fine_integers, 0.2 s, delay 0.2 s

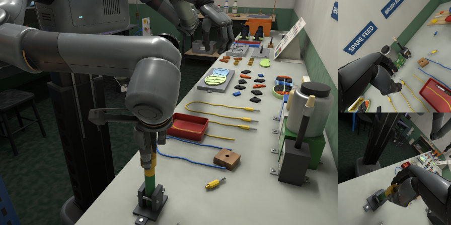R 564 -227 151, 1 -2 -100, -69 73 -2, 26, tips 18 26 123, 25 68 124, 6 68 124, -14 43 56. L 470 185 305, 0 0 -100, -100 0 0, 34, tips 17 -22 123, 26 -72 124, 6 -72 124, -13 -40 67. Base. Camera 881 -530 487, -57 68 -46, 76 65 0
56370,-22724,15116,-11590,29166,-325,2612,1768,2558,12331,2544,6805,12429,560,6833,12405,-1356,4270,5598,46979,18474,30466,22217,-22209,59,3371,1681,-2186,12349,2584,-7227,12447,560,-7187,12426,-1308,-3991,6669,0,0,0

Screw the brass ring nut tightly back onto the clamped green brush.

56327,-22604,14796,-11552,29079,-331,1168,2070,5857,11131,2444,4914,11765,560,5218,11743,-1345,4275,5590,46979,18483,30465,22217,-22208,60,3415,1700,-2191,12372,2620,-7206,12445,560,-7197,12431,-1323,-3989,6680,0,0,-1
